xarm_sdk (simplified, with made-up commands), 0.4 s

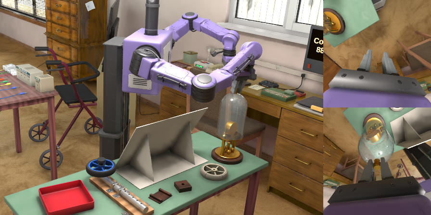R 473 -34 351, -18 25 -95, -81 -58 0, 23. L 422 279 320, 1 1 -100, -23 97 1, 32. Base. Camera 408 -1773 884, -15 92 -35, 98 18 6
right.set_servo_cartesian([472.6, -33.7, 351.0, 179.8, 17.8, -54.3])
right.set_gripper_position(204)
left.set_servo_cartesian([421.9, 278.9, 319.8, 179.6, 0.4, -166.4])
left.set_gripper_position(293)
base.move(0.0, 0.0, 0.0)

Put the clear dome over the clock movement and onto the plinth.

right.set_servo_cartesian([472.5, -33.7, 285.2, 179.7, 17.8, -54.4])
right.set_gripper_position(4)
left.set_servo_cartesian([421.5, 278.8, 320.0, 179.6, 0.4, -166.4])
